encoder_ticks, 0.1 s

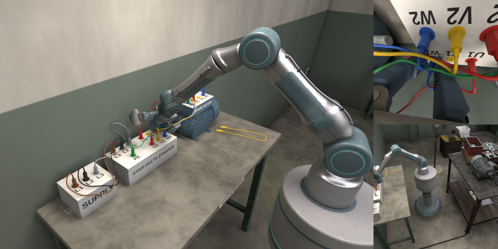R joints -31 44 92 -60 22 87, 692 313 110, 60 0 -80, 4 100 3, 19. Torso joints 179. Base. Camera -196 765 731, 70 -50 -52, -56 -83 4
1690,2544,3099,1364,2293,3042,19,179,0,0,2048

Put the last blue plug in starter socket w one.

1692,2546,3082,1394,2302,3005,19,179,0,0,2048
